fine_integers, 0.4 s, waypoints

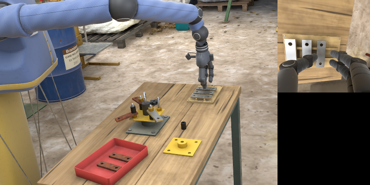R 936 110 64, 4 16 -99, 27 95 16, 35, tips 0 -30 176, 15 28 178, -15 28 178. Base. Camera 975 -1810 816, -18 91 -37, 98 15 -12
93573,10951,6387,4223,30818,2533,3542,0,-2969,17642,1517,2841,17783,-1517,2805,17796,0,0,0

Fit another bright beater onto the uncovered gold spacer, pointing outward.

94159,12811,4084,4231,30792,2557,3508,0,-2975,17637,1517,2847,17777,-1517,2727,17785,-3,-1,3
